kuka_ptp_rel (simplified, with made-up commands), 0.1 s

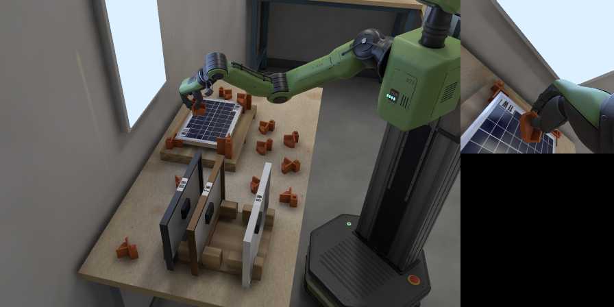R joints 38 40 88 -106 27, 528 -520 174, -22 -17 -96, 62 -78 0, 2, tips 15 36 124, 24 54 126, 7 53 126, -10 43 56. Torso joints 642. Base. Camera 1096 578 972, -42 -64 -64, -83 55 0

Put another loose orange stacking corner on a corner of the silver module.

PTP_REL {A1 0.05, A2 -0.06, A3 -0.07, A4 0.03, A5 -0.03}
GRIP(0.0)
SET_base({forward -21.9, left 0.4, turn_left -2.74})
